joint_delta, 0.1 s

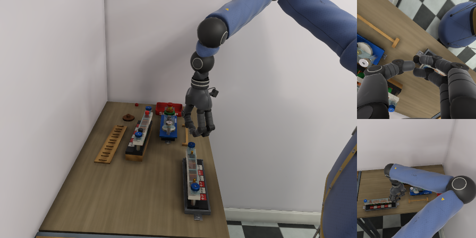R joints 118 32 -117 125 -68 14 28, 615 -117 108, -1 -1 -100, -88 48 0, 1, tips 0 -15 159, 15 15 162, -15 3 156. Torso joints 591. Base. Camera 265 726 611, 40 -80 -45, -87 -48 8

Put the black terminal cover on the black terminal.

R510459525497507533484499t500507495i500487493m500501500 B500500500
